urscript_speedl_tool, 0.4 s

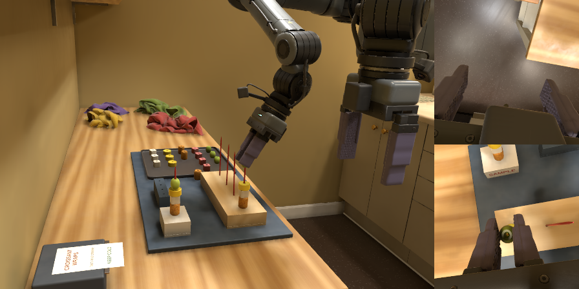R 77 296 842, -48 87 -13, -26 0 96, 20. L 226 178 514, 0 100 0, -27 0 96, 94. Base. Camera 471, 1 30 95, 100 -4 0

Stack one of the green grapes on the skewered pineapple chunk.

speedl(in_tool([-0.046, 0.004, 0.076, 0.00, 0.00, 0.00]), a=5) # right
rq_move(206) # right
speedl(in_tool([0.000, 0.000, 0.000, 0.00, 0.00, 0.00]), a=5) # left
rq_move(0) # left
set_base([0.000, 0.000, 0.000])
